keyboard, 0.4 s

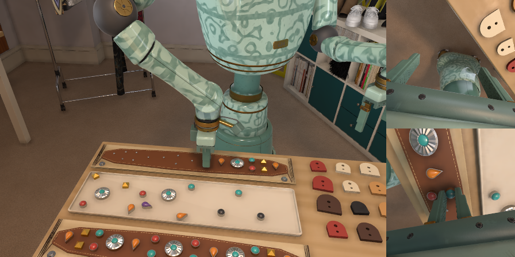R 35 592 692, 0 100 0, -13 0 -99, 17. L 544 527 791, 0 100 0, -88 0 -48, 110. Base. Camera 628, 0 57 82, 100 1 0

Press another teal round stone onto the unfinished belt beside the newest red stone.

R> a2 f16 w2 x17
